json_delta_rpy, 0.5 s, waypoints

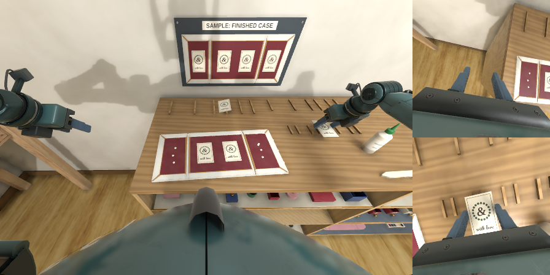R 562 -483 55, 36 1 -93, 2 -100 0, 60. L 422 375 175, 51 1 -86, 1 -100 -1, 50. Base. Head 0 48. Camera 108 0 484, 67 0 -74, 0 -100 0

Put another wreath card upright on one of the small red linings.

{"right": {"position": {"x": -55.9, "y": 194.1, "z": -9.4}, "rotation": {"roll": 0.4, "pitch": 0.6, "yaw": 1.6}, "grip": 0.52}, "base": {"forward": 0.0, "left": 0.2, "turn_left": 0.0}, "head": {"pan": -0.1, "tilt": 0.0}}
